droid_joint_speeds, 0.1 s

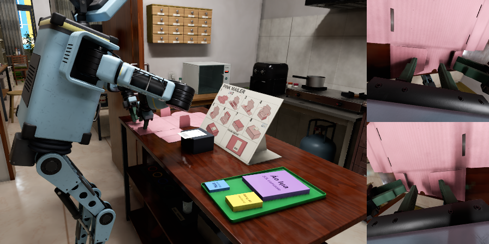R joints 87 32 -98 121 53 -54 99, 358 5 41, 11 50 -86, -3 -86 -50, 50. L joints 73 52 -81 123 68 -56 62, 363 112 38, 4 -50 -87, -11 -86 49, 50. Torso joints 456. Base. Camera -235 -1184 481, 56 77 -31, 81 -58 2

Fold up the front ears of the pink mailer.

[0.00, 0.00, 0.00, -0.03, 0.04, 0.04, -0.04, 0.55, -0.01, 0.00, 0.00, -0.01, 0.02, 0.02, 0.00, 0.55, 0.000, 0.000, 0.000, 0.00]
